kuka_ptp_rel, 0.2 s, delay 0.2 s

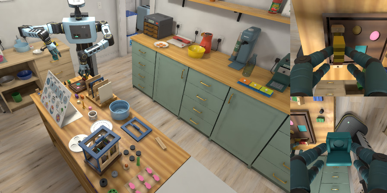R joints 101 71 -90 119 -67 93 17, 376 -232 283, -14 21 -97, -84 -54 0, 37, tips 19 -26 131, 19 27 132, -19 38 131, -19 -38 131. L joints 82 13 -98 75 -92 75 5, 494 -3 106, -3 -8 -100, 54 -84 5, 13, tips 19 15 131, 19 -14 131, -19 -25 131, -19 25 131. Torso joints 724. Base. Camera 2093 180 1100, -75 20 -63, 23 97 4

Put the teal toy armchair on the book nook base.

R: GRIP(22.2)
L: PTP_REL {A1 -1.49, A2 -0.76, A3 -0.70, A4 -1.55, A5 -0.82, A6 -1.37, A7 -0.54}
L: GRIP(0.3)
